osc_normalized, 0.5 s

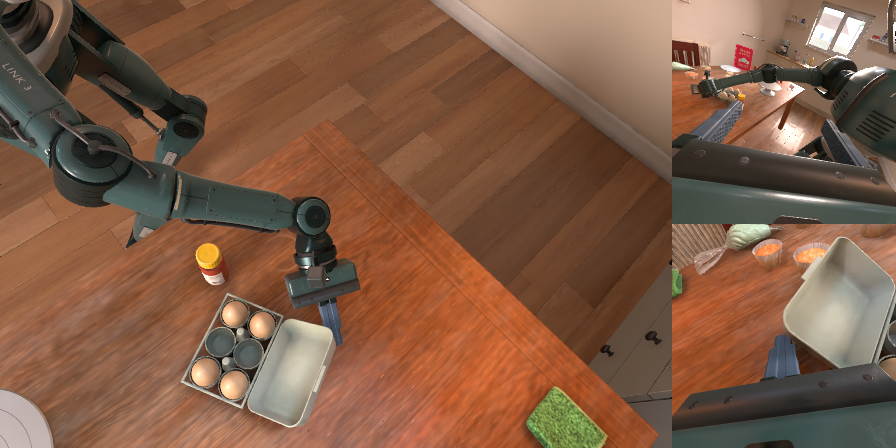R 614 -553 36, 31 -77 -56, -93 -37 1, 0. L 394 85 361, -35 -93 -8, -93 34 11, 110. Camera 562 -708 766, 5 45 -89, 99 6 9

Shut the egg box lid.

[-0.086, 0.021, 0.211, 0.000, 0.000, 0.000, 1.00, 0.000, 0.000, 0.000, 0.000, 0.000, 0.000, -1.00]
